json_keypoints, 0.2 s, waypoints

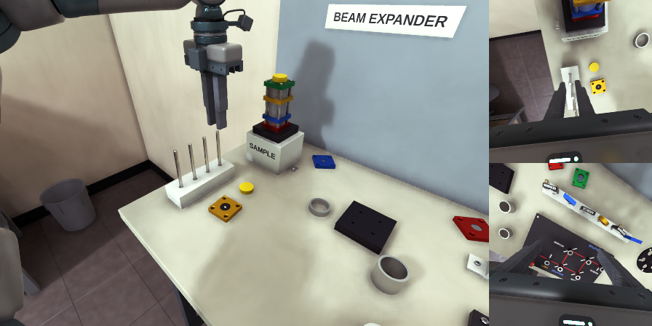R 365 -373 240, 0 0 -100, 0 -100 0, 128. L 577 293 162, 0 0 -100, -36 -93 0, 22. Base. Head 23 35. Camera 135 34 396, 76 32 -57, 39 -92 0
{"right": {"points": [365.0, -373.4, 359.7, 364.7, -299.3, 239.8, 364.8, -447.3, 239.6]}, "left": {"points": [577.4, 293.0, 281.7, 570.0, 273.3, 161.8, 584.9, 312.1, 161.7]}, "base": [0.0, 0.0, 0.000], "head": [0.402, 0.605]}

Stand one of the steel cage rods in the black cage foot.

{"right": {"points": [364.9, -373.3, 359.8, 364.7, -299.2, 239.8, 364.7, -447.2, 239.7]}, "left": {"points": [577.2, 293.2, 270.9, 569.7, 273.5, 150.9, 584.6, 312.4, 150.9]}, "base": [0.1, -0.1, 0.000]}
